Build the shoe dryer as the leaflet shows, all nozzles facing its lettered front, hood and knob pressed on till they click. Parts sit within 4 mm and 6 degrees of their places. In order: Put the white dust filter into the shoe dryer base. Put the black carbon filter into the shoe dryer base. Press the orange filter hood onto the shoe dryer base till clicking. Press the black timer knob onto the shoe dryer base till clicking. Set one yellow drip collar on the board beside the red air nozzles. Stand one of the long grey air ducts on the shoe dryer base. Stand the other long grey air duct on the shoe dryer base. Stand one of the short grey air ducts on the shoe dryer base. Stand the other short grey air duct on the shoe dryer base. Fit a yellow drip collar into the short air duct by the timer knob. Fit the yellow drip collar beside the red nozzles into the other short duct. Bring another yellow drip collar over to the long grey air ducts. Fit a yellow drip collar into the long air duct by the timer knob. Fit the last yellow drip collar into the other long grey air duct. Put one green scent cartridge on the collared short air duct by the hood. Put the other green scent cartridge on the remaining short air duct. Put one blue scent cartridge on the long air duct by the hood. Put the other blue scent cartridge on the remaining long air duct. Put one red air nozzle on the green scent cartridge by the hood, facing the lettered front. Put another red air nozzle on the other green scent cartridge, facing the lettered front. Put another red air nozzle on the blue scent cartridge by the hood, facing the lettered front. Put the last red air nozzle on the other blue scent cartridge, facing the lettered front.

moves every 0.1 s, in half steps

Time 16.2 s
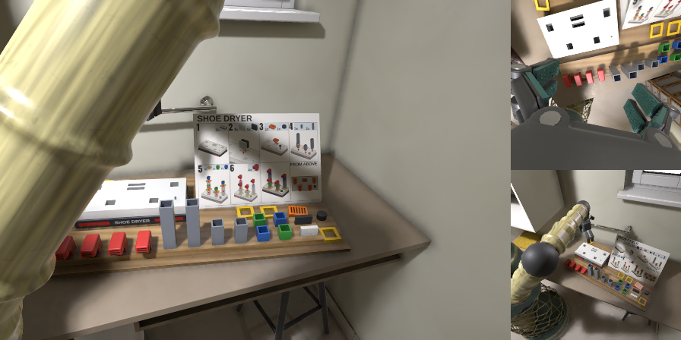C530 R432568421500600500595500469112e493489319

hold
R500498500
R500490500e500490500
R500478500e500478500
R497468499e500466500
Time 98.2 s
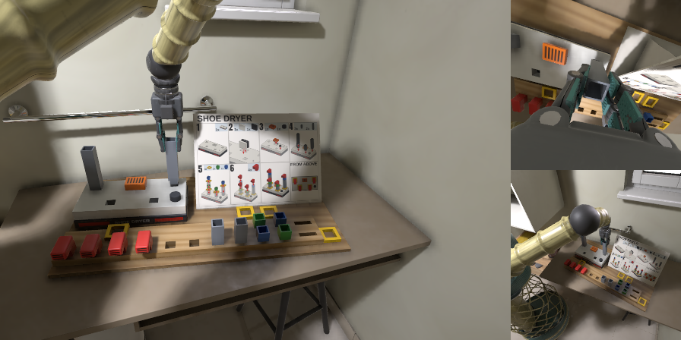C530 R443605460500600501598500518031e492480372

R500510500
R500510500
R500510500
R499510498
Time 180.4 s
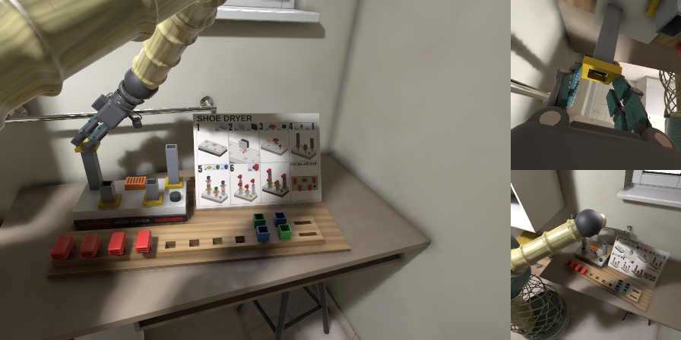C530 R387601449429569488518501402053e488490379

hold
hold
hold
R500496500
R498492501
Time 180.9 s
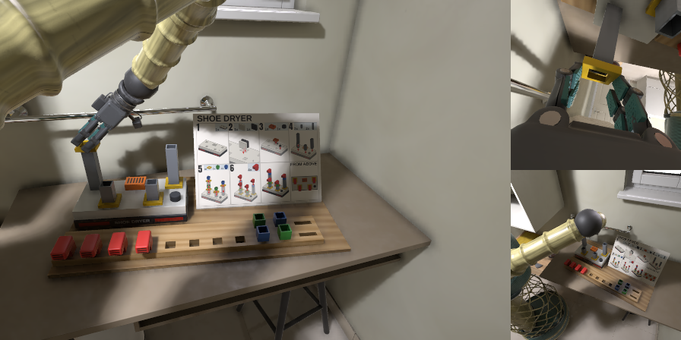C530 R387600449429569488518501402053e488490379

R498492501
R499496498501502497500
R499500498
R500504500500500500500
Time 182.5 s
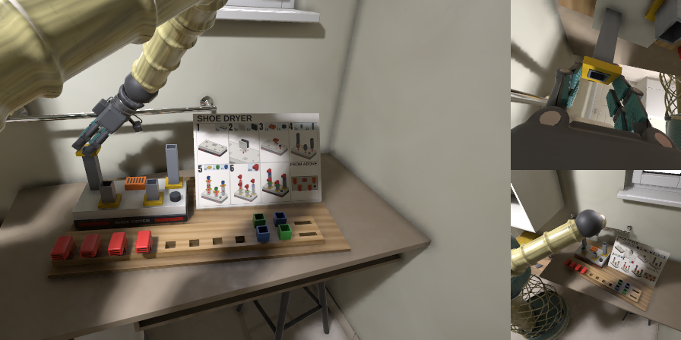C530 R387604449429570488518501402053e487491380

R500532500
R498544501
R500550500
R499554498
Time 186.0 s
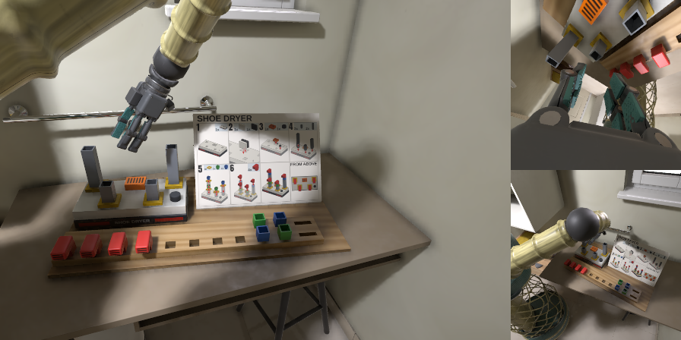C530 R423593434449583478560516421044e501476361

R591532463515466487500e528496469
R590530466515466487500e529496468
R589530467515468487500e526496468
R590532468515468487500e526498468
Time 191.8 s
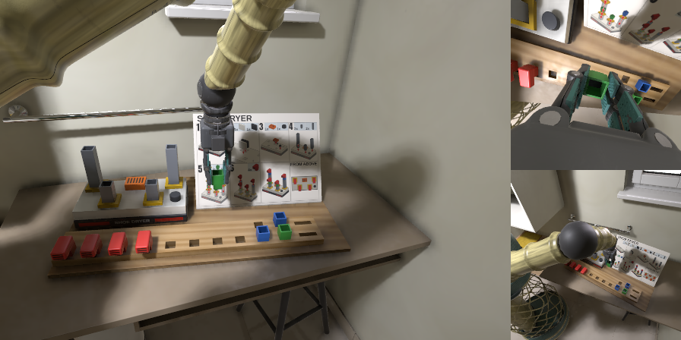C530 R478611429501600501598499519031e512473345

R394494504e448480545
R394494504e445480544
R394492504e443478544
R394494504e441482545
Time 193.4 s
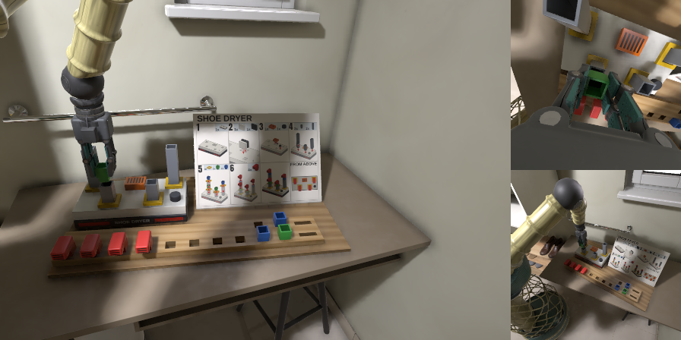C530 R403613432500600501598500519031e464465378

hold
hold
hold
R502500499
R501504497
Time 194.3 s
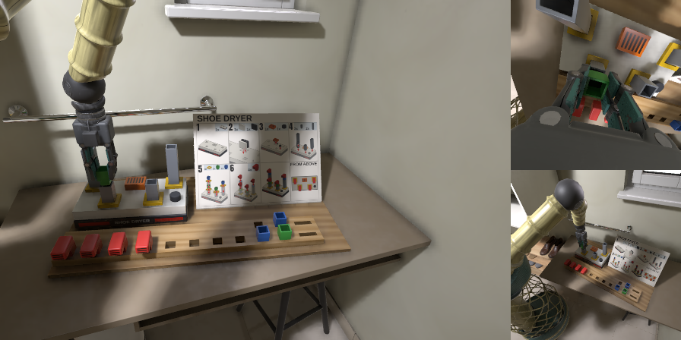C530 R404615431500600501598500520031e464467379

R498510501
R498510501
R500512500
R500512500
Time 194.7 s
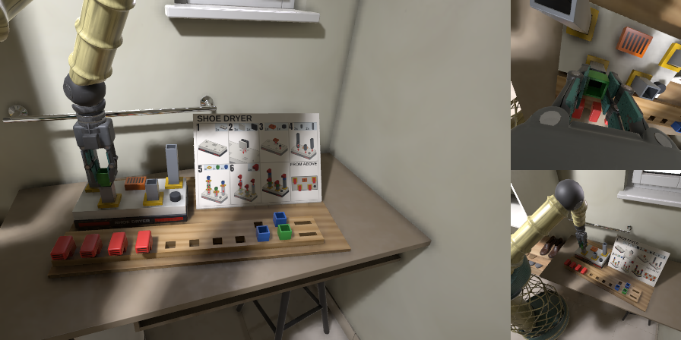C530 R404617431500600501598500520031e463467380

R500514500
R500516500
R500516500
R500518500
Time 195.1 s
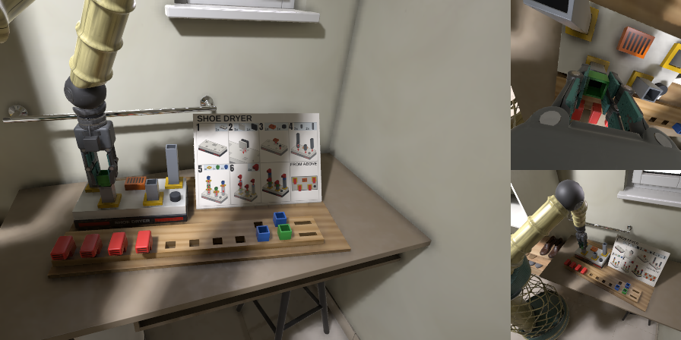C530 R404618432500600501598500520031e462468381

R500518500
R500518500
R499516498
hold
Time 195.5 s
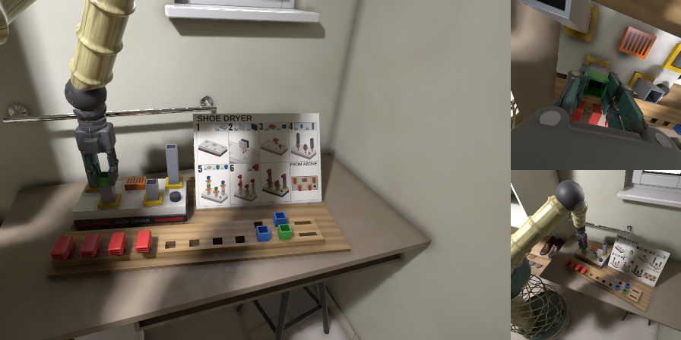C530 R403620432500600501598500520031e462469381

hold
R500502500
hold
hold
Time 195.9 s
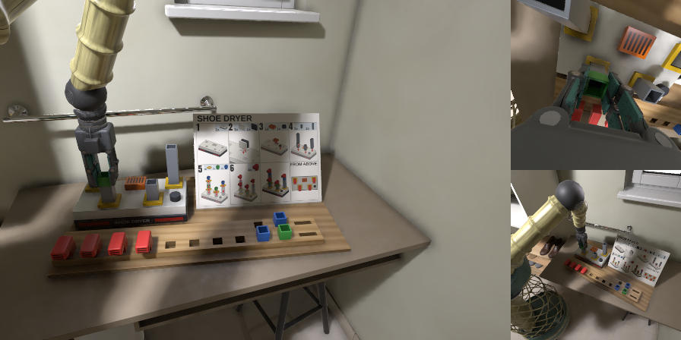C530 R404619432500600501598500520031e462469381

hold
hold
hold
R499502498500500500510
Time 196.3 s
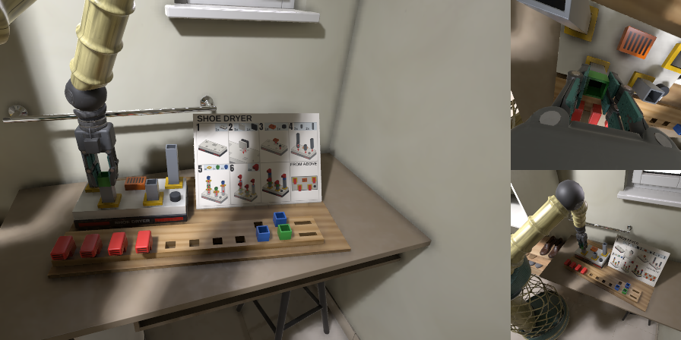C530 R404620432500600501598500520032e462469381

R499502498500500500509
hold
hold
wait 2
R500482500
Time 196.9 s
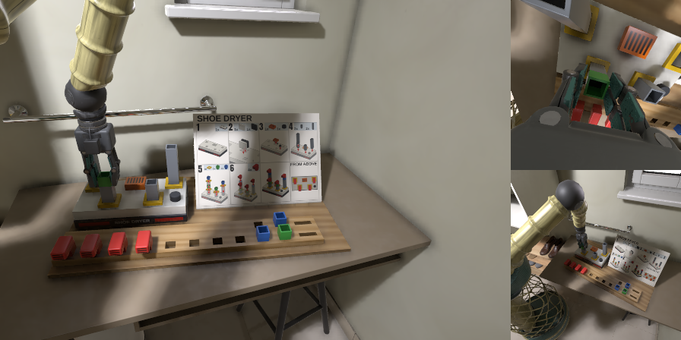C530 R403620431500600501598500520040e461469381

R500464500
R499444498
R503430498500500500504e523466465
R516416499e539462454
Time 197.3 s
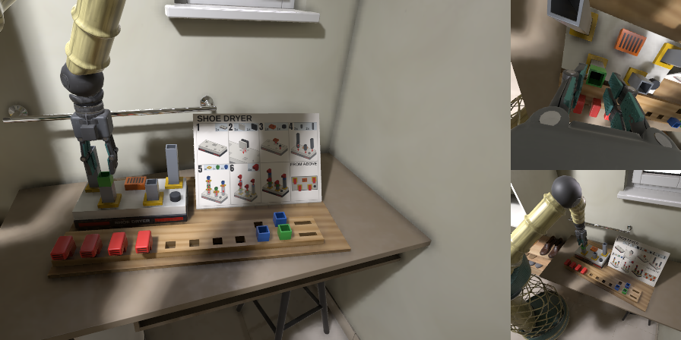C530 R404611431500600501598500520040e465462376

R535412495e551462444
R565434492e565472442
R589466488e572490446
R603498488e574504455
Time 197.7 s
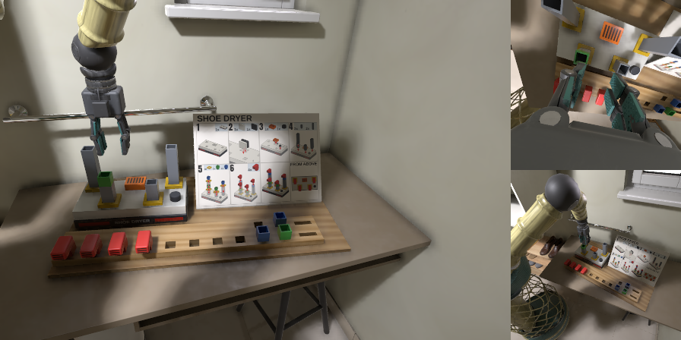C530 R417594430500600501598500520044e478456363

R606520489e569516463
R604530490e564522469
R603534488e562524470
R602536487e559526470
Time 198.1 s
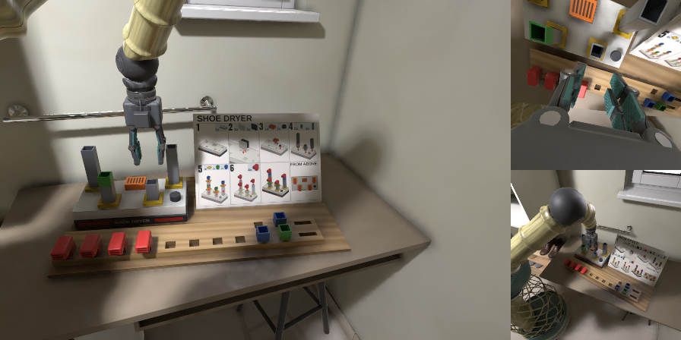C530 R440600427499600501598500520044e493461355

R602536487e556528469
R603536488e555528468
R601534490e554530469
R600534488e553532467
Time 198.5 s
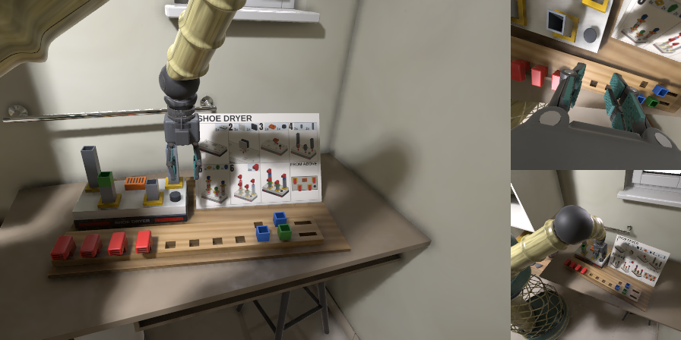C530 R463608425499600501598500520044e506467348

R600534488e550532466
R600536488e548534468
R603536488e545536467
R603536488e544536465
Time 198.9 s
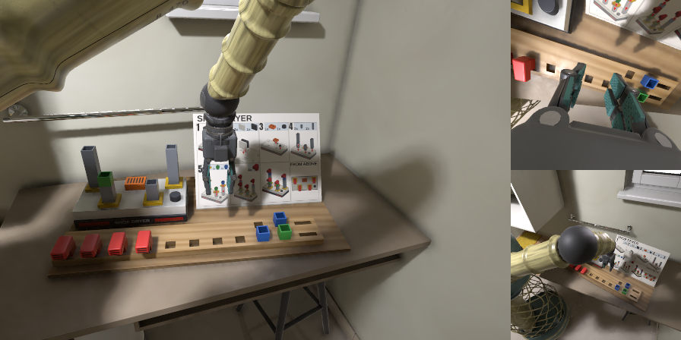C530 R486616422499600501598500520044e518475340

R602534487e543538467
R600534488e540536466
R600534488e536540468
R600536488499502498500e535542469
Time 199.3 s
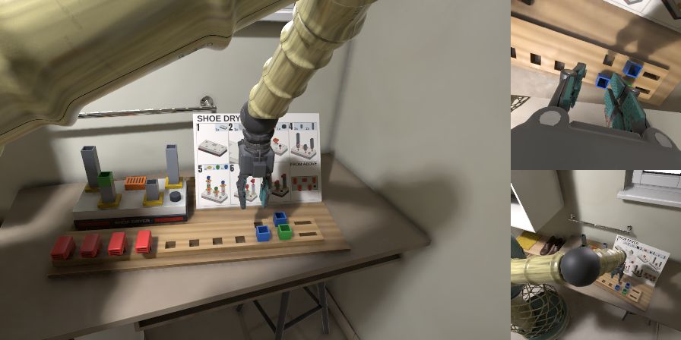C530 R509623420499600501598500520044e527484332

R596536488e531540474
R584538492e525538483
R563540494502500499500e519536492
R537536497e510528501
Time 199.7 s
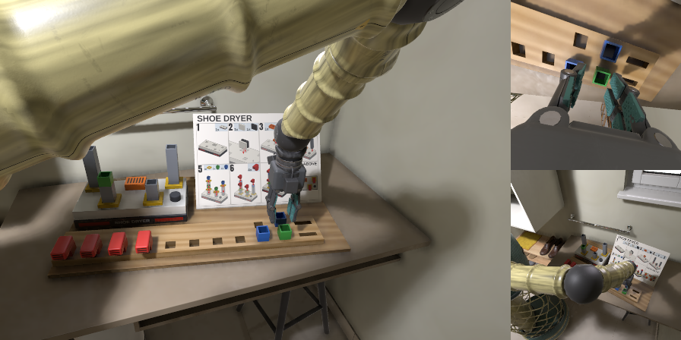C530 R527632418499600501598501519044e533494328

R516530499e503520508
R504520499e500510507
R500510500e499504506
Re499500503
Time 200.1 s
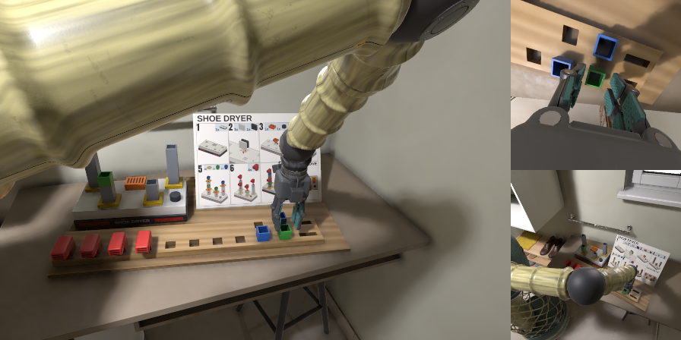C530 R530637417500600501598500519044e534497329

hold
R497498499
hold
hold
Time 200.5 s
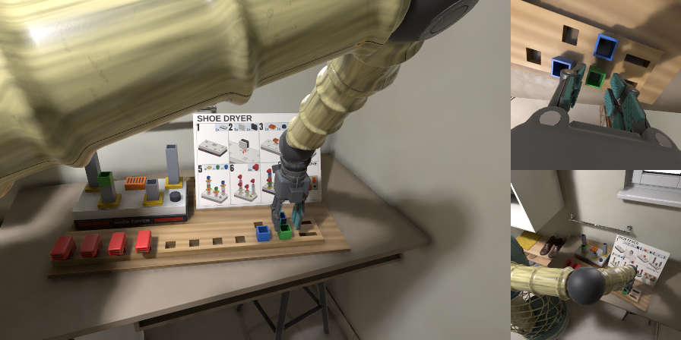C530 R529637417500600501598500519044e534497329

hold
hold
hold
R498498501
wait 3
R497510499
R496522498
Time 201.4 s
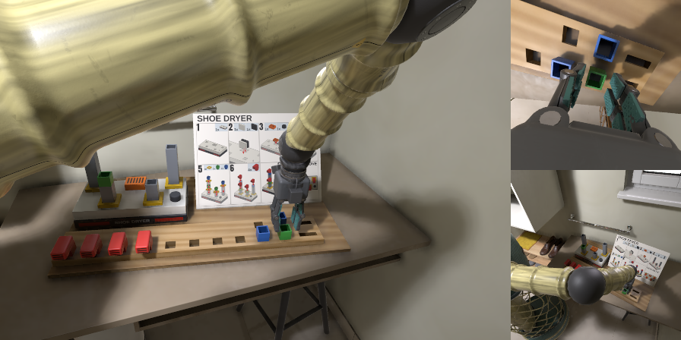C530 R529639417500600501598500519044e533497330

R499530498
R500530500
R500524500
R497516499
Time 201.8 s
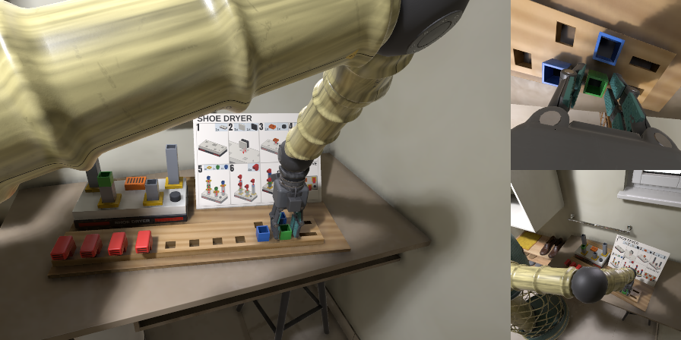C530 R529645417500600501598500519044e533500333

R497508499
hold
hold
R497498499500500500482
hold
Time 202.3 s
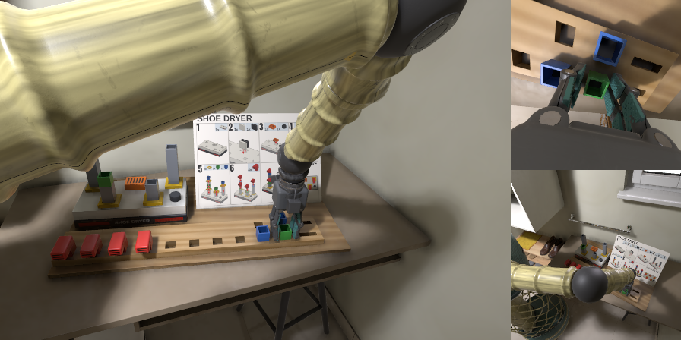C530 R529646417500600501598500519042e533501333

hold
hold
hold
R500500500500500500493
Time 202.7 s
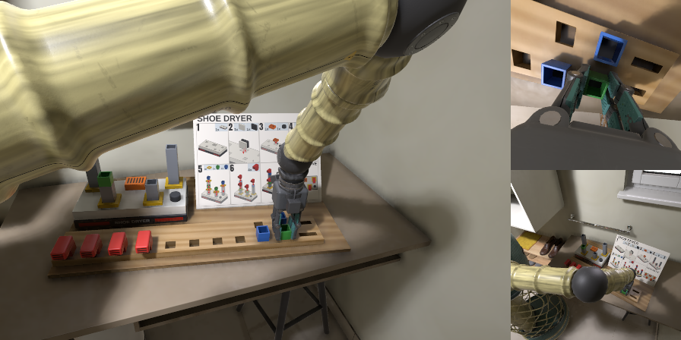C530 R529646417500600501598500519031e533501333

hold
R500498500500500500504
hold
hold
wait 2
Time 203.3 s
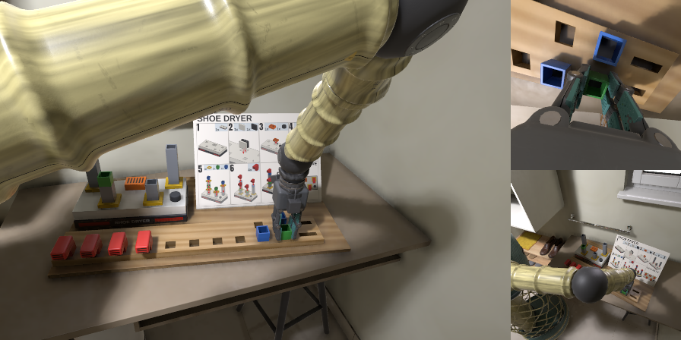C530 R529646417500600501598500519031e533501333

R498486501e502494492
R498472501e503488486
R497460499e502480482
R496452498e501474480
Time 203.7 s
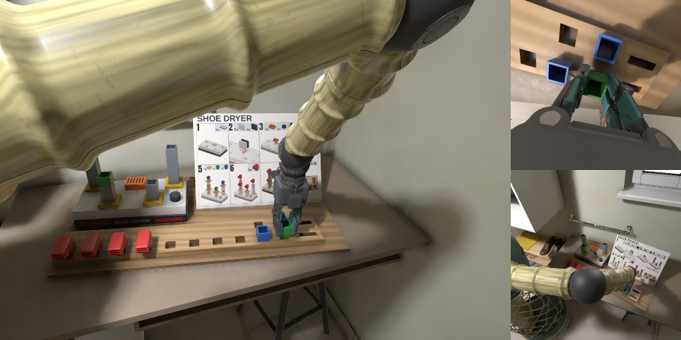C530 R529641417500600501598500519031e533498331

R489432502e497462478
R479418505e493454476
R458416509e487450485
R436424512e481450496
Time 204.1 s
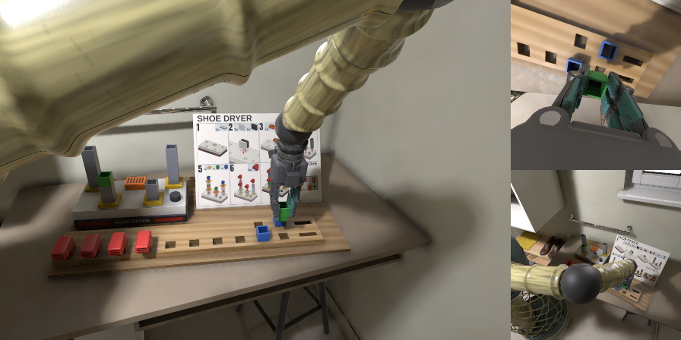C530 R526626418500600502598500519031e532489326

R417440517e471452517
R405456520e467460530
R401472521e464468539
R398482520e463474545
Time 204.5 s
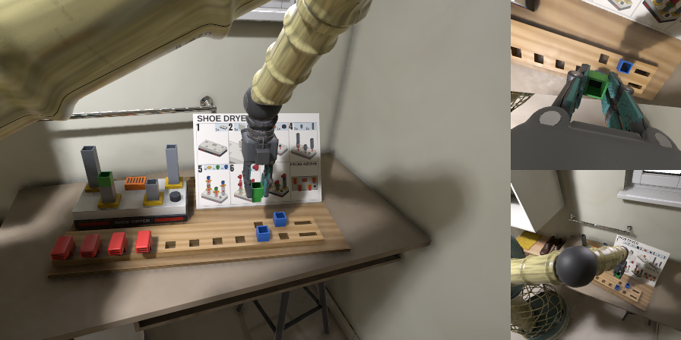C530 R505614422500600501598499519031e525479332

R397486523e460476548
R396488522e455478552
R398490520e454480550
R396490522e451480550
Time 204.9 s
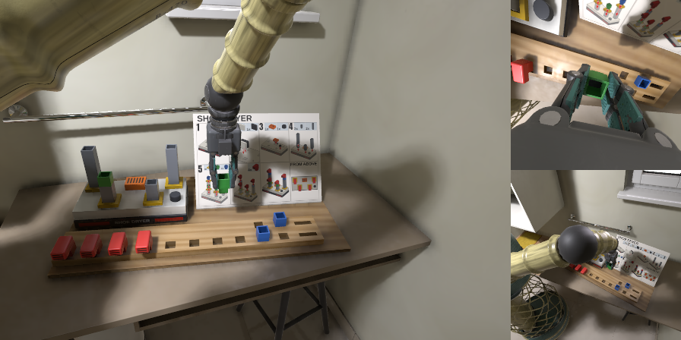C530 R482612427500600501598500519031e515474343

R396488522e450482551
R398490520e449484549
R398490520e446484549
R396488522e443486548
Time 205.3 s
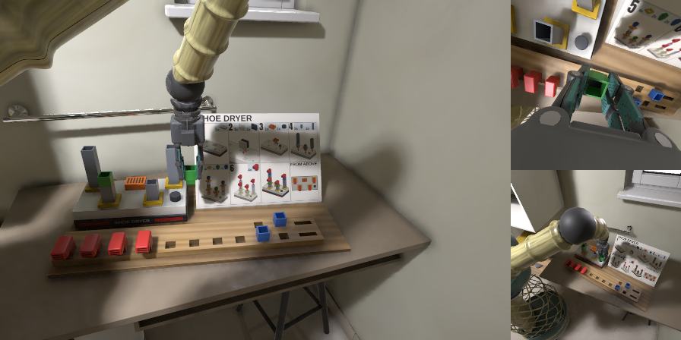C530 R460610431500600501598500519031e503470354

R399488522e442488546
R405492520e443490544
R417502517e449498542
R432512514e457504536
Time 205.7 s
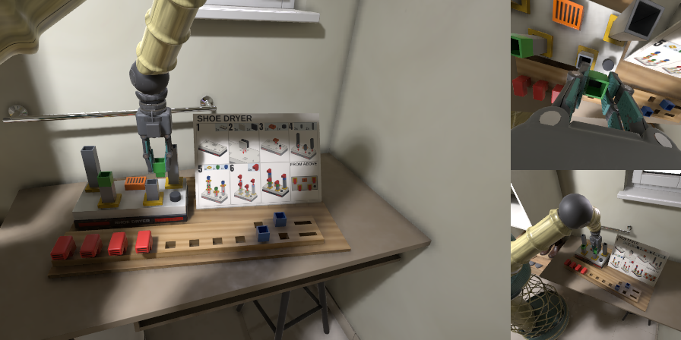C530 R439608436500600501598500519031e490467364

R458520509
R481524503
R496518501
R500508500
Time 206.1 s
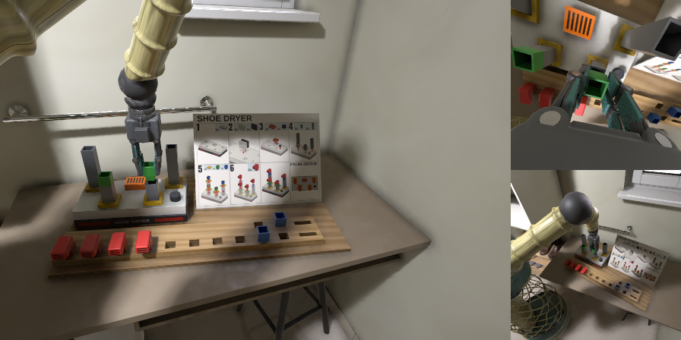C530 R433613437500600501598500519031e485470369

hold
hold
hold
R500502500
R500506500
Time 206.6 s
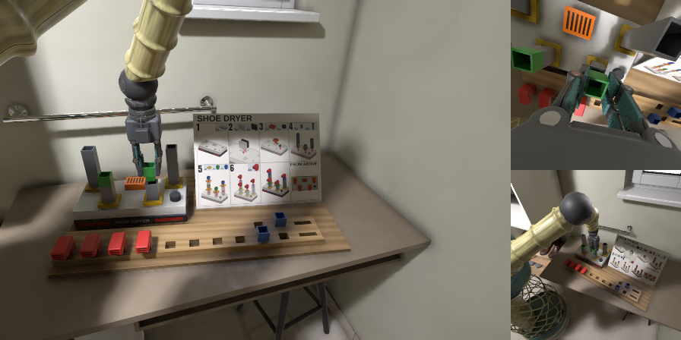C530 R433613437500600501598500519031e485470370

R500508500
R498508501
R497510499
R499510498
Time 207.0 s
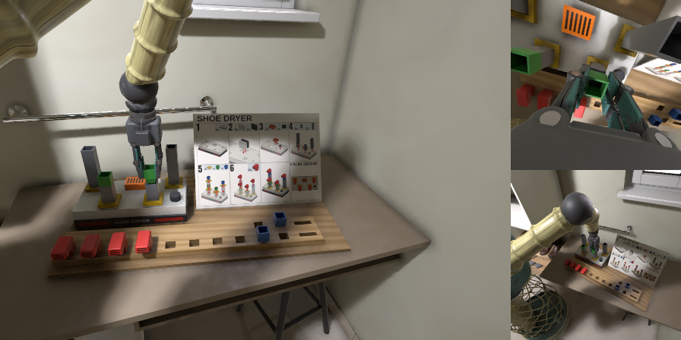C530 R433615437500600501598500519031e484471371

R500510500
R500512500
R500516500
R500520500
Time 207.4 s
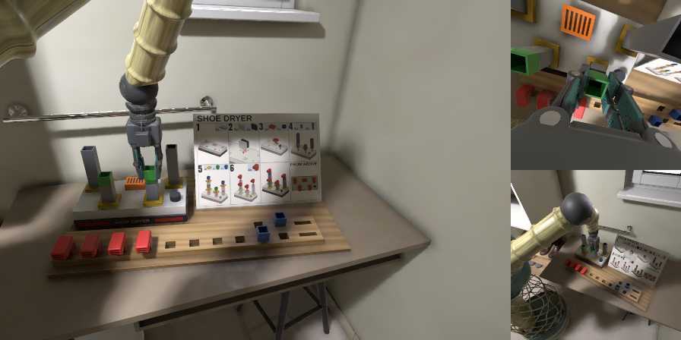C530 R433616437500600501598500519031e484471371

R500524500
R500520500
R500522500
R500524500
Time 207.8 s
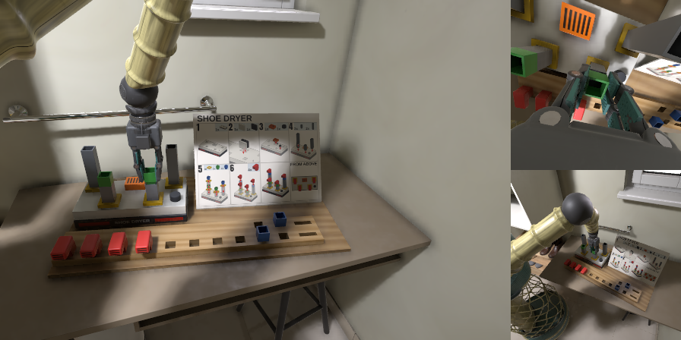C530 R433617437500600501598500519031e483472372

R500500500
hold
hold
hold
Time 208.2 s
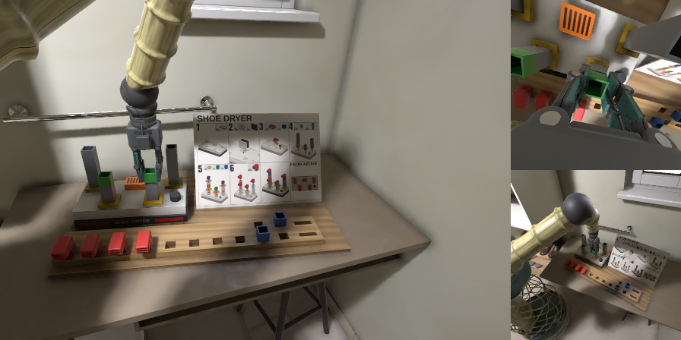C530 R433618437500600501598500519031e483472372

hold
hold
R500504500
R499510498
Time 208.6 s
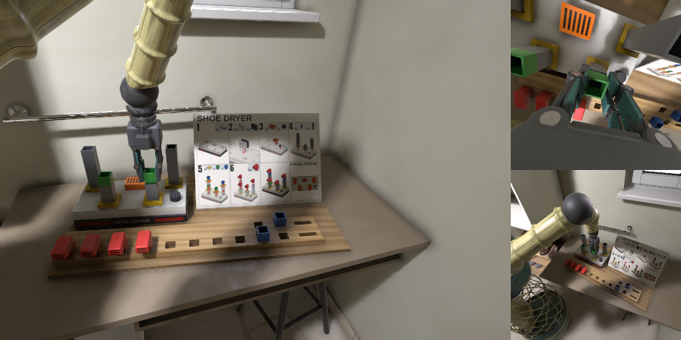C530 R433618437500600501598500519031e483472372

R499516498
R500522500498498501500
R502530499
R502532499
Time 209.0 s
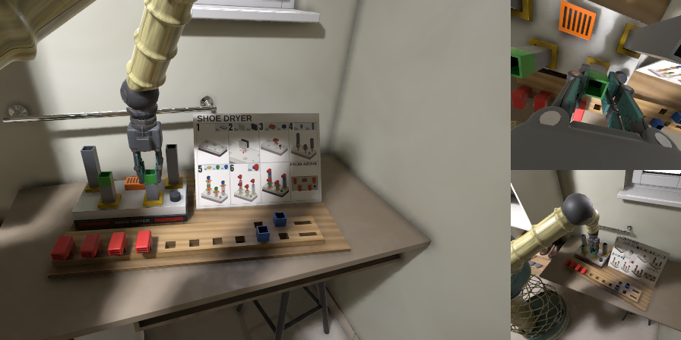C530 R433619437499600501598501520031e483473373

hold
hold
hold
R500516500
R499510498
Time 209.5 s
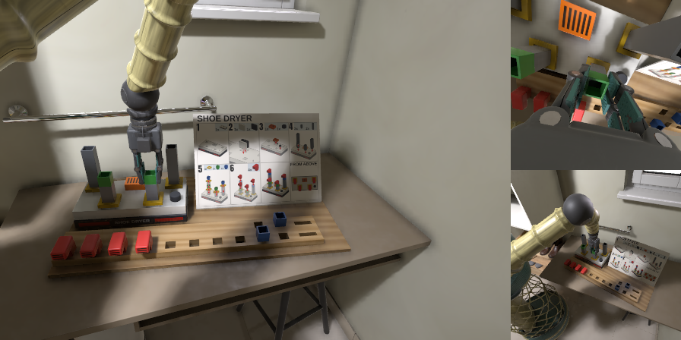C530 R433620437499600501598501520031e483473373

R499506498
R500502500500502500510
R500500500500502500509
hold
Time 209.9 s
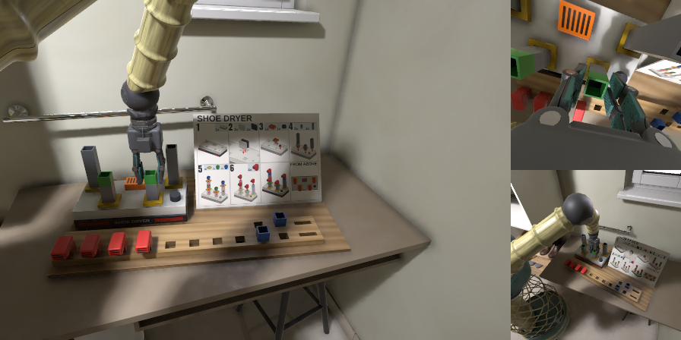C530 R433620437499600501598501519040e483473373

R499500498
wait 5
R500500500
hold
hold
R500486500e510498493
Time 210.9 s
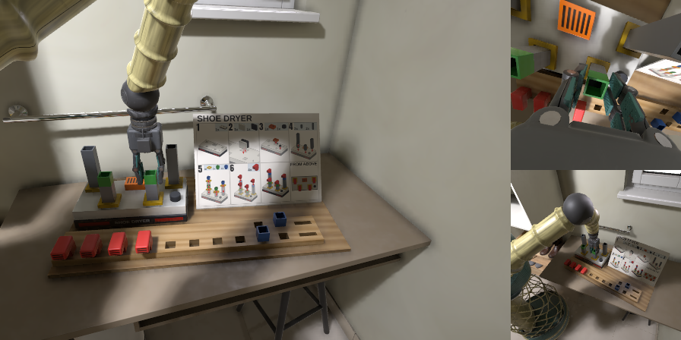C530 R433620437499600501598501519040e483472373

R500468500
R502448499
R503436498500498500504
R514426495e523466456
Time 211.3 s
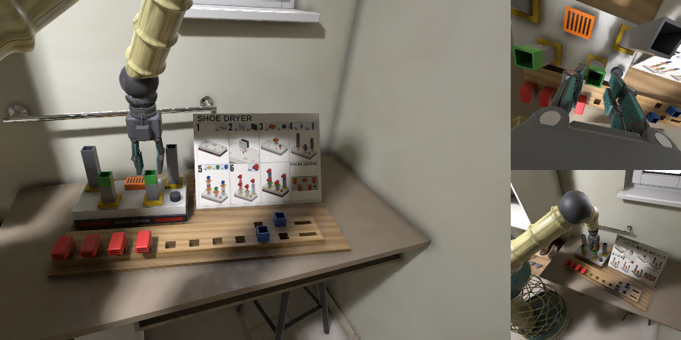C530 R433611437499600501598501519040e485467367

R530426494e535470448
R555452489e544484451
R574490484e550502459
R585524483e551518468
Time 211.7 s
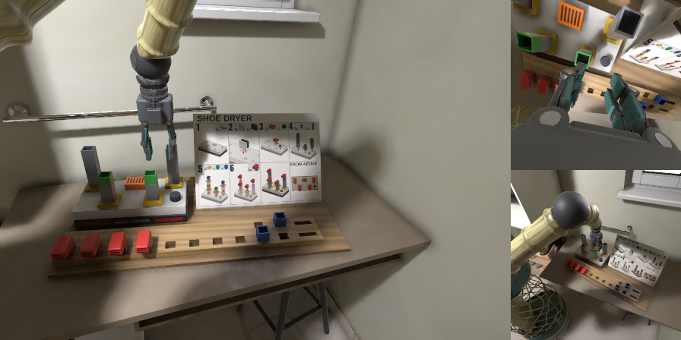C530 R442599435499600501598500520044e494463357

R589544481e549530476
R591552477499502498500e550532478
R593550476e548530475
R590546476e548530470
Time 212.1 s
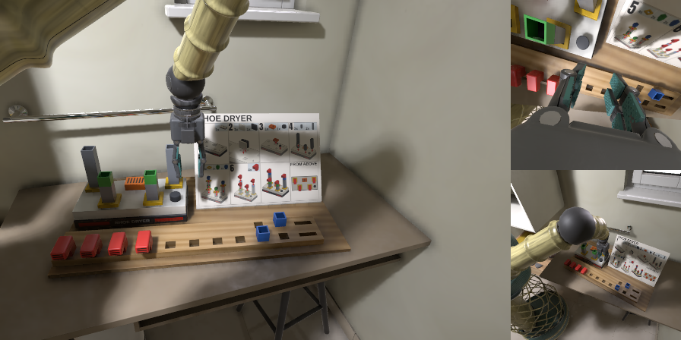C530 R465609430499600501598501519044e506470351

R590544473e548530468
R592542472e547528466
R592540472e545528463
R592538469e544530461
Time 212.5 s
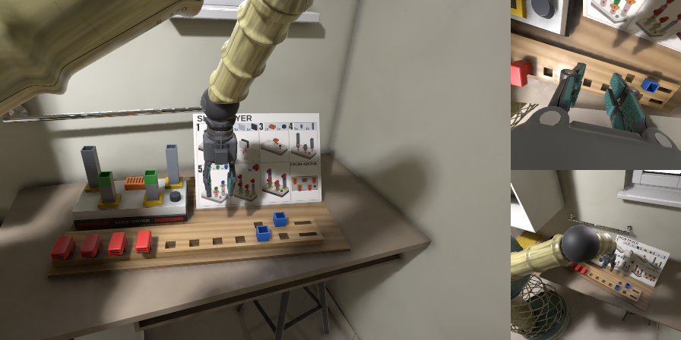C530 R485619424499600501598501519044e517477343

R591538467e543528459
R590538468e542534462
R586540471e539534464
R574540477e530532473
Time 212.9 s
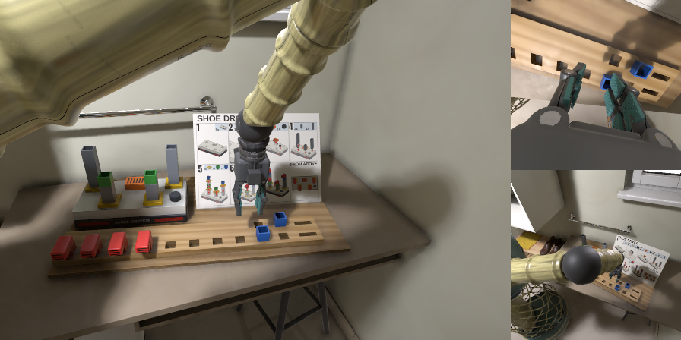C530 R506628417499600501598501519044e526485334

R555540482e520528487
R533538488e512524499
R513530494e504516507
R502518499e500510507
